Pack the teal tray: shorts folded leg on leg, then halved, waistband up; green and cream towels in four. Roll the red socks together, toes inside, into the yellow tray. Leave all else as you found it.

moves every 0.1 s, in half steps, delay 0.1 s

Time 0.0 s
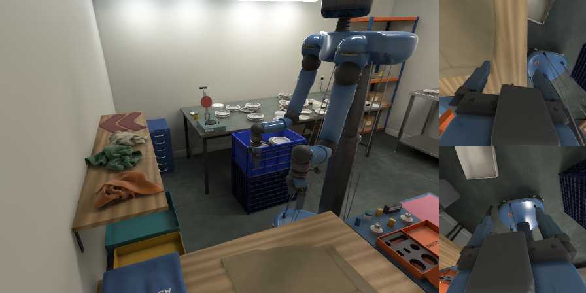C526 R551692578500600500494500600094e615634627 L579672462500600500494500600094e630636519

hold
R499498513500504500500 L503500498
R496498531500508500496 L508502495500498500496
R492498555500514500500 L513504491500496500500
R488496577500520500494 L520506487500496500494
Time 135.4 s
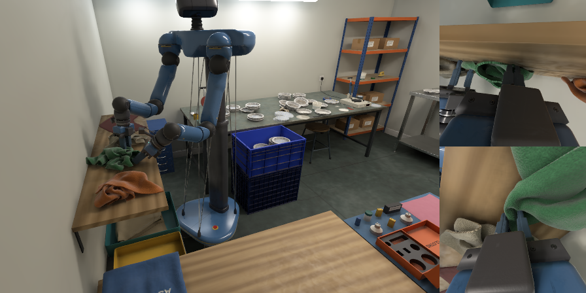C526 R378637523496600491456490411022e400604602 L400634489421562499501500400004e479624558

R500506500502500499492
hold
hold
R499506503502500499494
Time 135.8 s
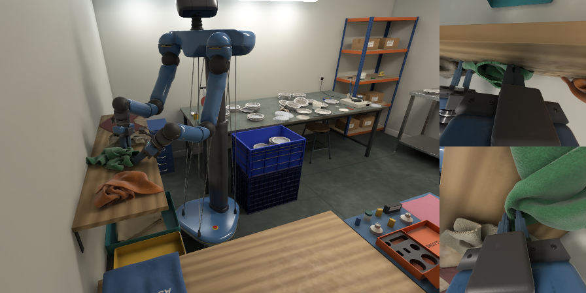C526 R378637523496600491455490411015e399604602 L400634489421562499501500400004e479624558

hold
hold
R501504502 L500500500
R501504502502500499494
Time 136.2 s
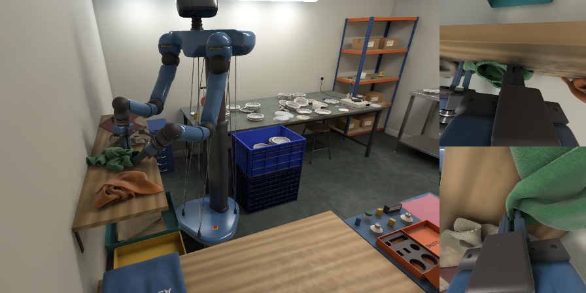C526 R378637523496600491455491411013e399603601 L400634489421562499501500400004e479624558

hold
R499506503
hold
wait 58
R503494501497502502500 L503492498
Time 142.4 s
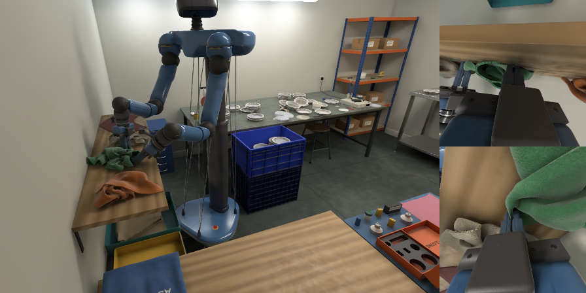C526 R378636523497600492455491411006e399603601 L400634489421562499501500400004e479624558

R503482498490502506500 L509484496
R506464494485502510500 L516474495
R510450494480504513500 L523464495
R513446494476504515500 L527462494501502502500
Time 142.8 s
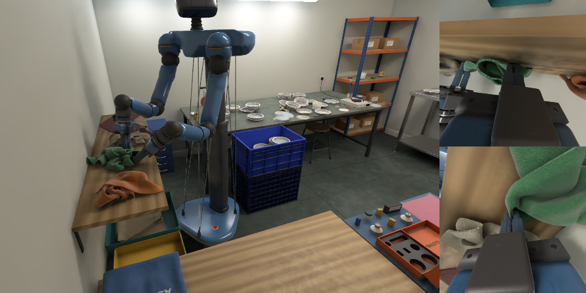C526 R378632522492599485455483412006e401606603 L402631488421562499501500400004e479624557

R513450494475504513500 L529462493
R515452497477506512500 L531464492500500500500
R517456501480506513490 L532464491
R518462503483506511500 L537466491500498500500
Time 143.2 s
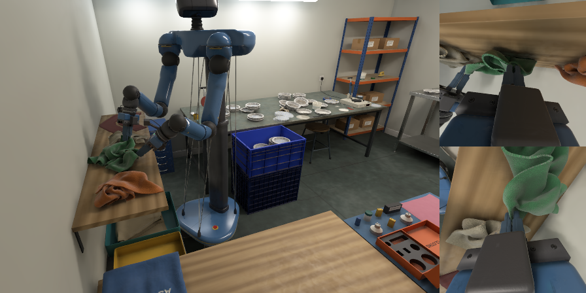C526 R381621522482593468454463419006e405610606 L408623487421561499501500400004e481622554

R520464506487508509500 L540466491
R526466507489508509500 L540468491500498500500
R527468509491508508500 L541468490
R530468509491508508500 L542470492500496500500
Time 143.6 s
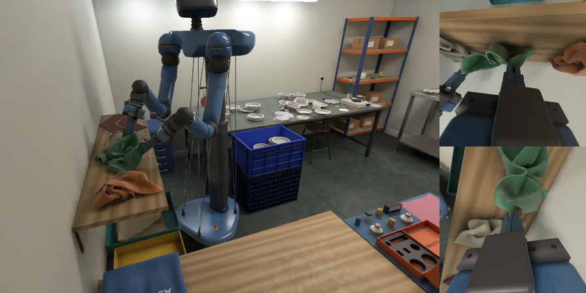C526 R386613523473587459453451426005e410612608 L417615485421561498502500400004e483621551

R531470511491508508500 L542472492
R532472513492508505500 L542472492500498500500
R534474512492508505500 L545472492500498500500
R536476512490508506500 L545476492
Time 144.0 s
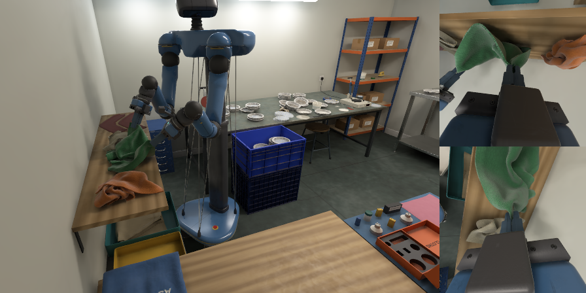C526 R393606525466583456452444432005e415613609 L426609483421561496504500400004e487620548

R537478514491508508500 L545476492500496500500
R539482516493508507500 L548476493
R539484516492508505500 L548478493500498500500
R539484516490508506500 L548482493500498500500
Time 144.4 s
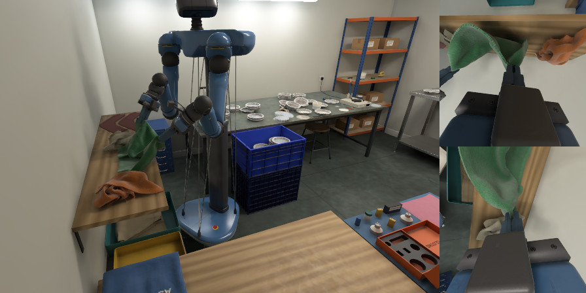C526 R401602528459578453451437439005e421614610 L436603481421561495506500400004e491619545

R541486516491508508500 L548482493500498500500
R544490517493506507500 L548482493500498500500
R542492518492506505500 L548484493500496500500
R533494514493506504500 L538488492
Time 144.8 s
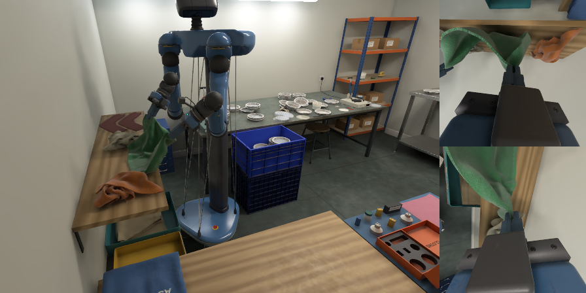C526 R410599532453573450451431446005e428616613 L447599480421561494508500400004e496617542

R524496511495504503500 L526492495
R512500504
L502500499500498500500
hold
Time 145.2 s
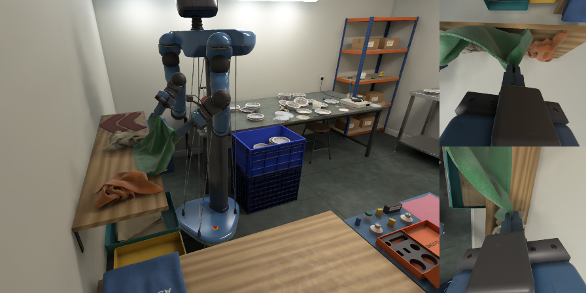C526 R416598534450570449452428450005e431617615 L454598479421561493509500400004e499616541

R498498501
hold
R501498502498502501500
hold
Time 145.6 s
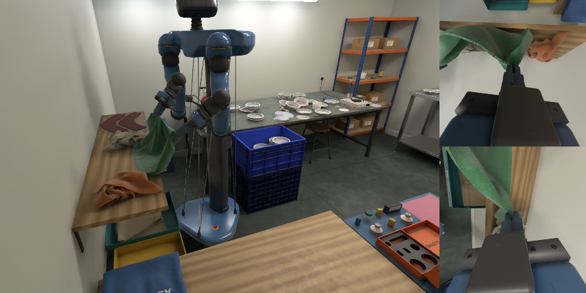C526 R416598534450570449451428450005e431617615 L453598478421561492510500400004e499616541

hold
hold
hold
B497504495
B491511484
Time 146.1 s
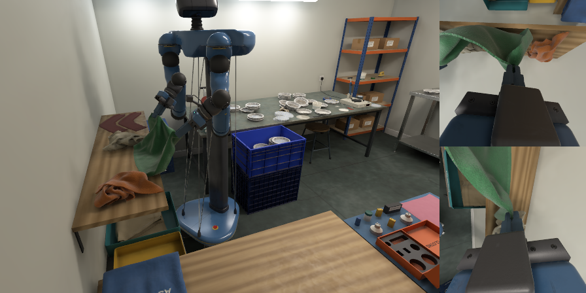C526 R416598534449569449451428451005e432617615 L453598479421561492510500400004e499617541

B485518473
B481523466
B479525464
B481523468
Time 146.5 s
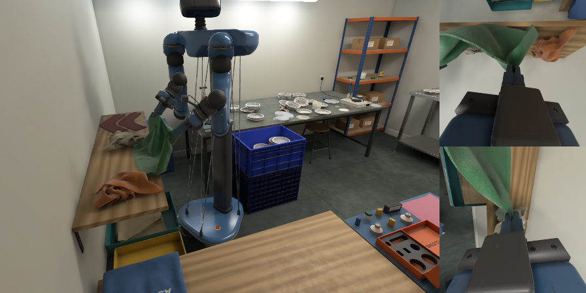C526 R416598538446570453448428454005e438617618 L449598480421561498503500400004e500617539

B487517476
B494508488
B497503493
L485500503500502500500 B493506487
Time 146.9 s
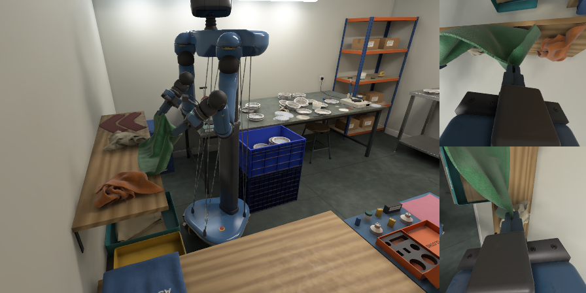C526 R421598542442569457445428458005e446617620 L450598481421561503495500400004e502617537

B485514476
B477521467
B473524463
B473525462
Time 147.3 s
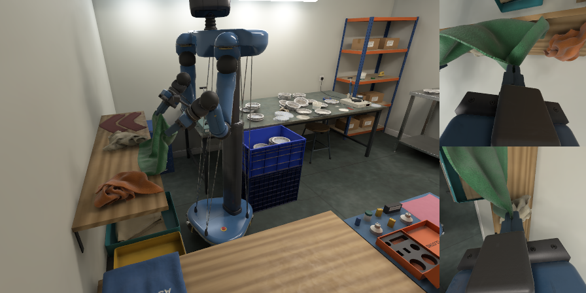C526 R417599546440570461441429462005e452617622 L442598484422561509488500401004e502617536

B475523465
B480519471
B488512480
B496505491
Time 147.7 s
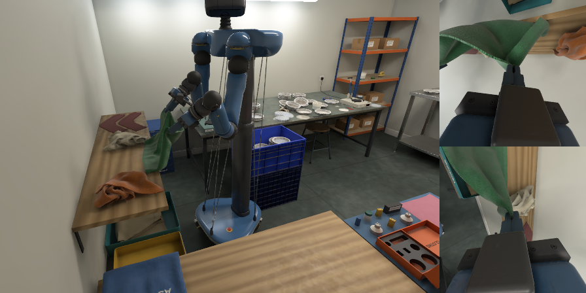C526 R427597553435569468439427468005e465617625 L445597488422560517478500402004e506617534

B496502498
B489505500
B479511499
B471517498
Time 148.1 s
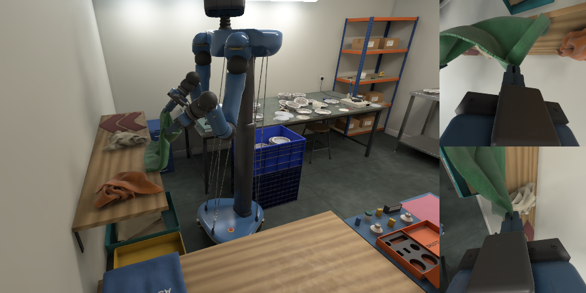C526 R425599554436570469437428469005e469617626 L442598489423561519476500403004e508617534

B466520498
B463521498
B463521497
B466520497
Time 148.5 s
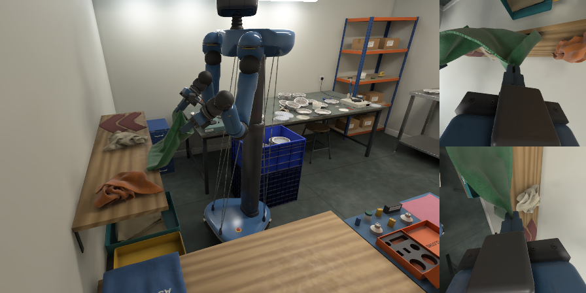C526 R444598554435569469438428470005e485617626 L460597489423561519476500403004e523617533

B471517498
B478513498
B485509498
B493504500
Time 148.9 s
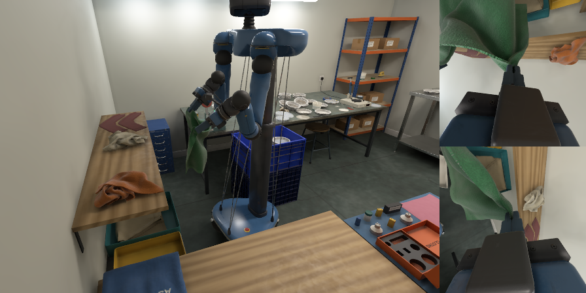C526 R458598555434569470438428470005e501617626 L474597490423561520475500403004e538617533

B495503501
B488507502
B478513502
B470518503
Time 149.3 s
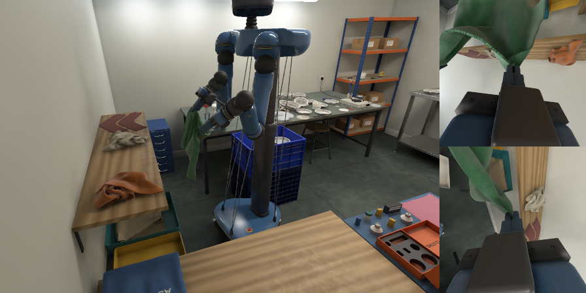C526 R461598554435570469437428470005e505617625 L477598489423561520475500403004e543617533

B467520504
B468519505
B474515504
B484510502
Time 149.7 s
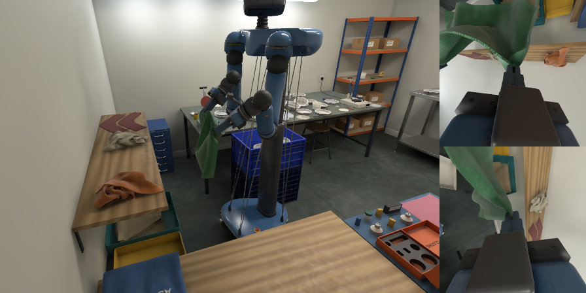C526 R481598553435569469438428469005e521617624 L497597488423560519476500403004e560617532

R478506502 B495504501
B499504507
B495509519
B488518531
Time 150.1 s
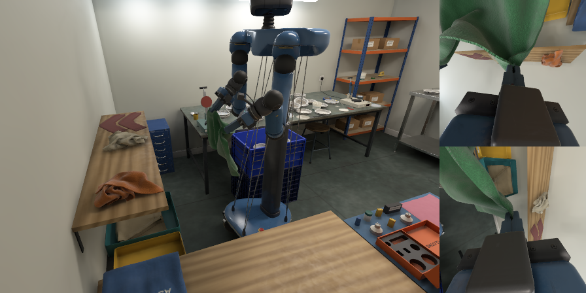C526 R486598551435569468438428469005e527617623 L504598486423561518477500403004e567617531

B482525541
B478530548
B477531551
B478530550
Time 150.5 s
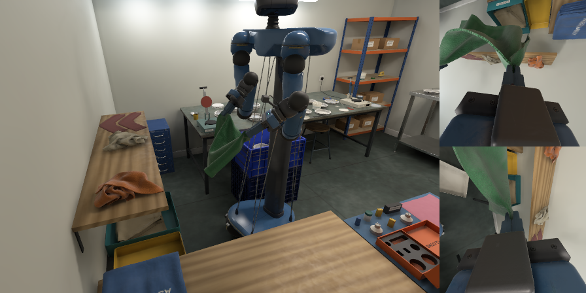C526 R507598536440569460442428462005e540617613 L532598474421561509488500401004e590616526

B481526545
B485520537
B489514527
R492500505502498499500 B494508516
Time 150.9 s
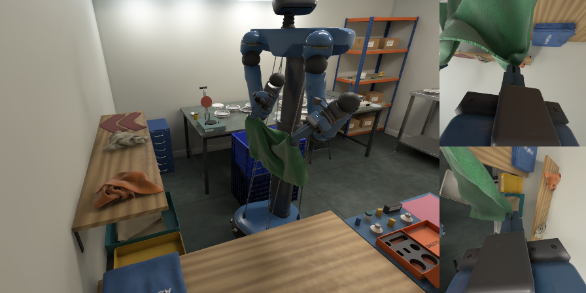C526 R538598522445569453448428454005e558617602 L572598464420560498502500400004e620616524

R497500502 B499503508
B501503512
B501507524
B502511539
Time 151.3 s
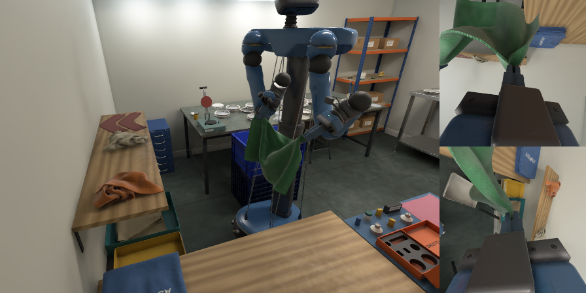C526 R545598519448570451450428451005e562617600 L581597463421561495507500400004e627616524

B502514551
B502516560
B502518566
L506498501500498500500 B502519570
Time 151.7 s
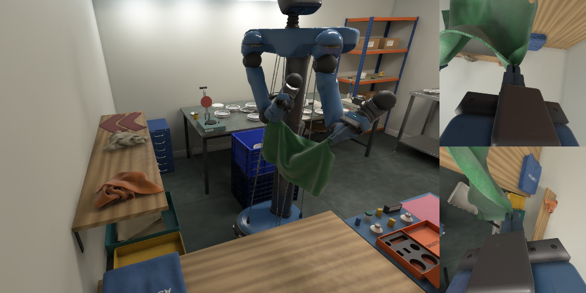C526 R564598507456570443457429445005e571617590 L609598457423561483521500402004e646616525

B502519572
B502517570
B502516565
B502514557
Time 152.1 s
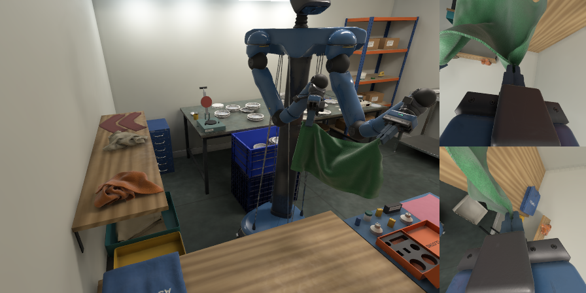C526 R599598496469570435471428437005e586617578 L653598456428561466543500410004e674616531

B502512548
B501509536
B501506523
B500503509
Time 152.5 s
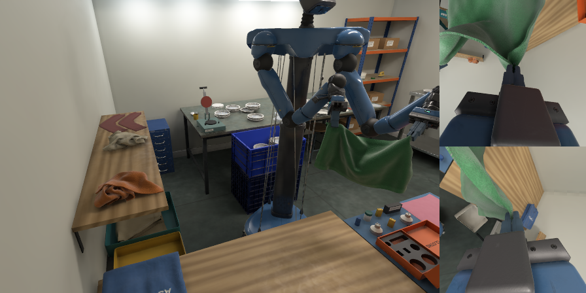C526 R623598493479570431481428433005e598617572 L683598462434561456556500417004e692617538

hold
hold
hold
hold
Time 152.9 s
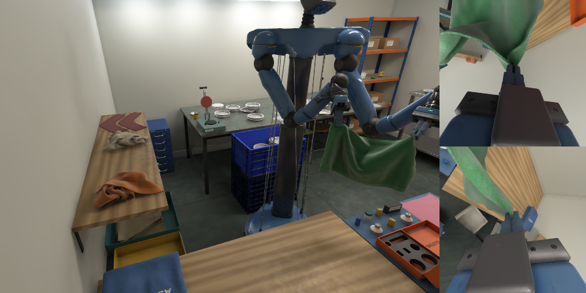C526 R625598493481570431482428433005e599617571 L685598463435561455557500418004e694617540

hold
hold
hold
hold
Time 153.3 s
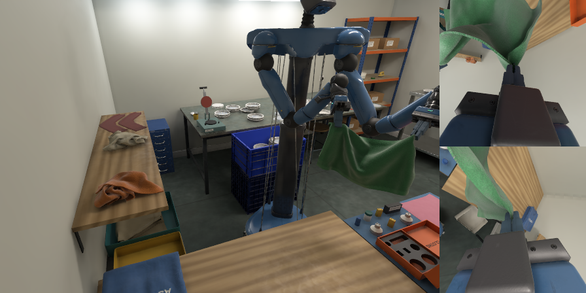C526 R625598493481570431482428433005e599617571 L685598463435561455557500418004e694617539

hold
hold
hold
hold
